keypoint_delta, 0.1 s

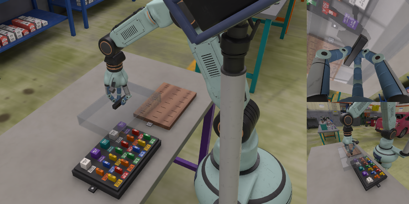R -144 756 978, 1 100 0, -84 1 55, 6, tips 0 -23 145, 3 2 146, -6 3 145. Base. Camera 904, 0 62 79, 100 0 0

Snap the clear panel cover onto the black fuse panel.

R500498448536499476463501520t500537475i460476448m540477451 B500500500
